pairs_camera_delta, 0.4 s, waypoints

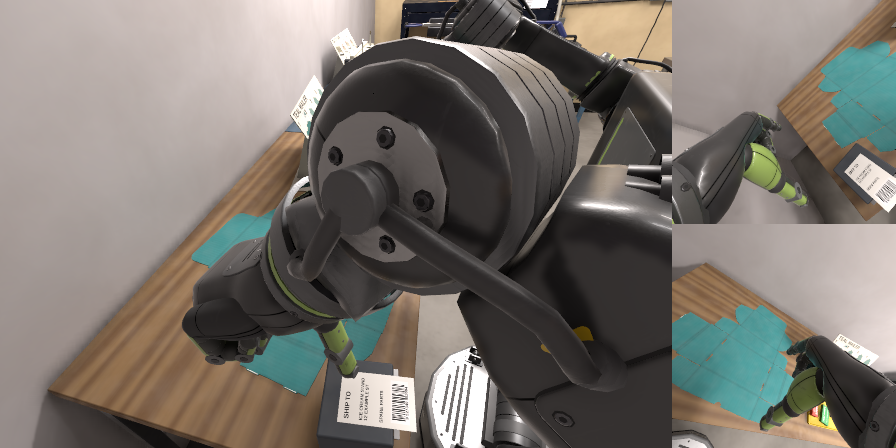R 104 -126 563, 5 77 63, -90 -23 36, 72, tips 15 -12 123, 15 105 124, 6 44 74, -10 40 66, -21 39 60. L -45 97 271, 5 77 64, 90 23 -36, 72, tips 15 12 123, 16 -105 124, 6 -44 74, -10 -41 67, -21 -39 60. Base. Camera 592, -5 -77 -63

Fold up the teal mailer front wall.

R: position x=+0 y=+0 z=+0 rotation rx=+0.0 ry=+0.0 rz=+0.0 grip=-1 thumb thumb_x=+0 thumb_y=+0 thumb_z=+0 index index_x=+0 index_y=+0 index_z=+0 middle middle_x=+0 middle_y=+0 middle_z=+1 ring ring_x=+0 ring_y=+0 ring_z=-1 little little_x=+0 little_y=-1 little_z=+0 | L: position x=-15 y=+31 z=+17 rotation rx=+3.7 ry=+4.5 rz=+0.6 grip=-1 thumb thumb_x=+0 thumb_y=+0 thumb_z=+0 index index_x=+1 index_y=+0 index_z=+0 middle middle_x=+0 middle_y=+0 middle_z=+1 ring ring_x=+0 ring_y=+0 ring_z=+0 little little_x=+0 little_y=+0 little_z=+0 | base forward=+0 left=+0 turn_left=+0.0
